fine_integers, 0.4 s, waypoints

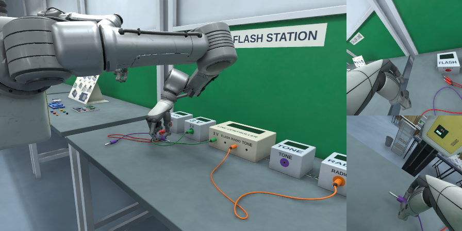R 510 -61 65, 10 -4 -99, -99 5 -10, 0, tips 18 42 121, 19 64 122, 7 48 68, -11 47 60. L 525 246 254, 3 -4 -100, -76 -64 1, 9, tips 17 -33 122, 18 -69 124, 7 -47 80, -11 -43 71. Base. Camera -13 -731 376, 63 73 -25, 76 -65 0
51019,-6124,6473,-21356,22440,-1529,0,1836,4192,12085,1880,6423,12196,658,4807,6800,-1096,4690,6020,52454,24572,25368,28217,-13125,684,880,1682,-3305,12189,1827,-6910,12357,715,-4701,7956,-1074,-4332,7133,0,0,0

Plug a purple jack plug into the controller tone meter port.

53305,-14004,6360,-26682,14636,-1715,0,2227,7507,10140,2689,3088,9770,658,4788,6794,-1095,4698,6021,52434,24578,25371,28220,-13127,680,890,1753,-3338,12202,1828,-6867,12362,712,-4693,7958,-1076,-4331,7143,15,-3,2
